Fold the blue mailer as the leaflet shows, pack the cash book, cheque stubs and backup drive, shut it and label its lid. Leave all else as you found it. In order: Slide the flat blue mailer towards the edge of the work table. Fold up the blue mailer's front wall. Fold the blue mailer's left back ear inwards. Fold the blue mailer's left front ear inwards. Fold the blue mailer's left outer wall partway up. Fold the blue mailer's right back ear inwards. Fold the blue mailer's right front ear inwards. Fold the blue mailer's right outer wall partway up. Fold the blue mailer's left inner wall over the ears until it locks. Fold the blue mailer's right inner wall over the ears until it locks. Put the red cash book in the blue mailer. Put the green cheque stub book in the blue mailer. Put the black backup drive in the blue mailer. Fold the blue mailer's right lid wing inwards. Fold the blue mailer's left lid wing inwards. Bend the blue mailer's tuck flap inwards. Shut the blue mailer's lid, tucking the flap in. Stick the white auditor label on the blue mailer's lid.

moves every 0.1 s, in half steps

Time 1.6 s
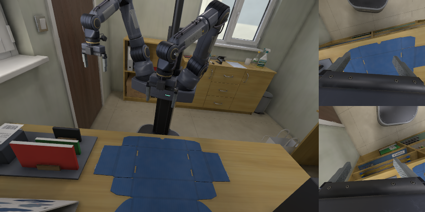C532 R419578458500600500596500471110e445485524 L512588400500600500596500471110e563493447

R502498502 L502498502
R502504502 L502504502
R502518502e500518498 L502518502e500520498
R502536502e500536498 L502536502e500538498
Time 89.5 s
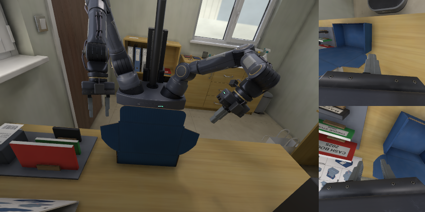C532 R453590365510591460589510545045e430498457 L564585371453588503588547495000e612531445

R448496443520426522500
R442498437523418526500
R435496430525408528500
R431498431525408528500
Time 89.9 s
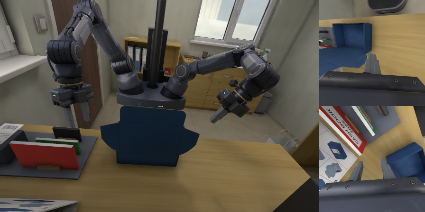C532 R440589351511598485543509590045e426508438 L564585371453588503588547495000e612531445

R429502437523416526500
R430506447518430522500
R430516467512454515500
R440522484505478508500
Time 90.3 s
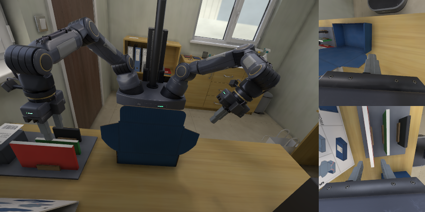C532 R425592341501600500500500600045e426525420 L564585371453588503588547495000e612531445

R465514495
hold
hold
R500498502
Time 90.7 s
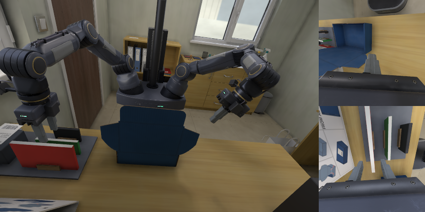C532 R423594341500600500498500600045e425527419 L564585371453588503588547495000e612531445

R498502502
R492512503
R484526502
R476538500
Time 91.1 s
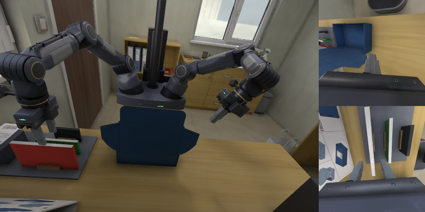C532 R420598341500600500498500600045e424528419 L564585371453588503588547495000e612531445

R474544501
R472548503
R476544502
R482536502
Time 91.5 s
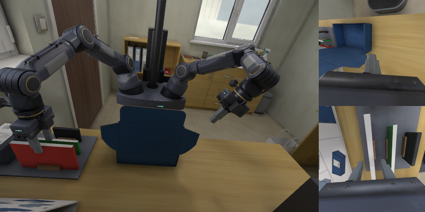C532 R415608340500600500498500600045e421532418 L564585371453588503588547495000e612531445

R490526501
R496512502
hold
hold
R500498502500500500460
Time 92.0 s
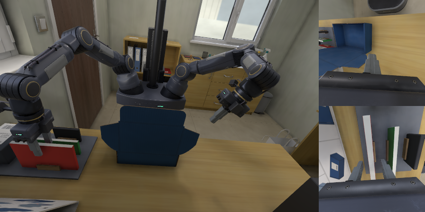C532 R414610341500600500498500600045e420533417 L564585371453588503588547495000e612531445

R500498502500500500460
R500498502500500500460
R500498502500500500463
hold
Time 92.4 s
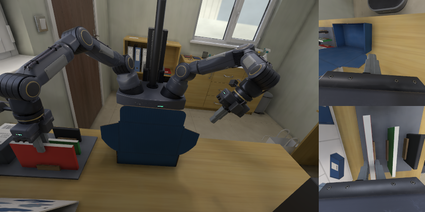C532 R414610340500600500498500600013e421534417 L564585371453588503588547495000e612531445

R500498502
R500492502
R500478502
R500458502
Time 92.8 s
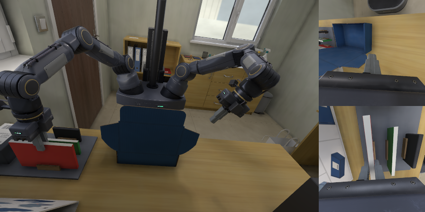C532 R414608340500600500498500600012e421533417 L564585371453588503588547495000e612531445

R500440502
R500430502
R500426502
R500434502
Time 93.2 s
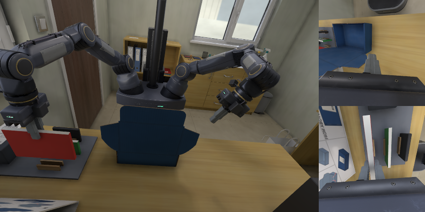C532 R414595340500600500498500600012e422530418 L564585371453588503588547495000e612531445

R500446502
R500462502
hold
R500494502
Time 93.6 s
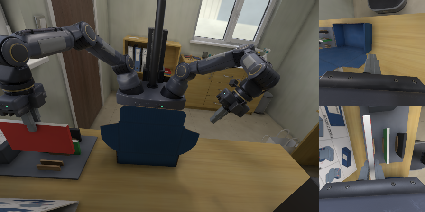C532 R414587340500600500498500600012e424529419 L564585371453588503588547495000e612531445

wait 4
R500498504
R501498506
hold
hold
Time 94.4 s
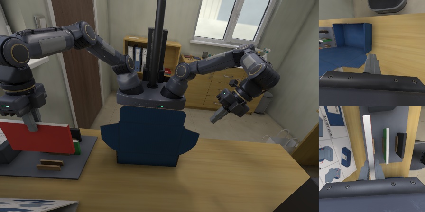C532 R414587341500600500498500600012e423529419 L564585371453588503588547495000e612531445

R513496527496500500500
R526496556492500501500
R536492581488498501500
R543492590488498499500
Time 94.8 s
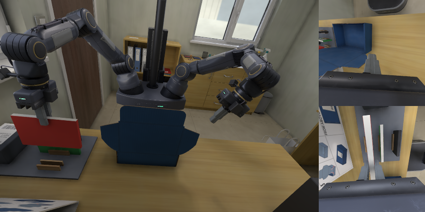C532 R419587350499600494498506600012e421516431 L564585371453588503588547495000e612531445

R554496595488498499500
R565498590488500499500
R583500568486500499500
R600502540484498498500
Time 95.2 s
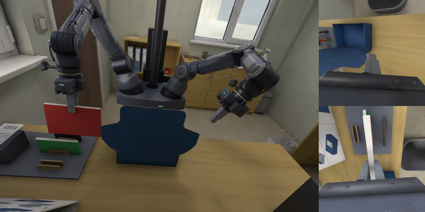C532 R433587368499599483498517599012e422503451 L564585371453588503588547495000e612531445

R613504521484498498500
R614504511484500500500
R617504508482500500500
R617504506482500498500
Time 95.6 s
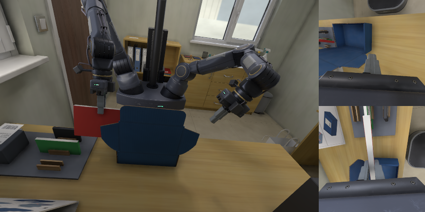C532 R458588371500596471497529596012e428500453 L564585371453588503588547495000e612531445

R613502507484500498500
R615502509484500500500
R617504506482500500500
R615504507482500498500
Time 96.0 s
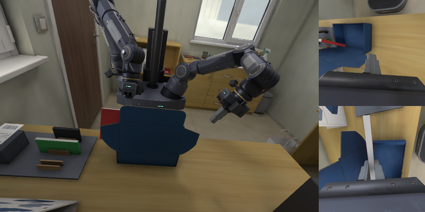C532 R483590372500591459497541591012e439499449 L564585371453588503588547495000e612531445

R601502508484500498500
R587502507486500497500
R559514504492500499500
R528532501
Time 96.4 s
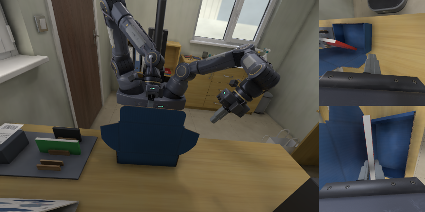C532 R502592372501587450497550587012e451499445 L564585371453588503588547495000e612531445

R508548497
R502558498
R500564496
R499562494
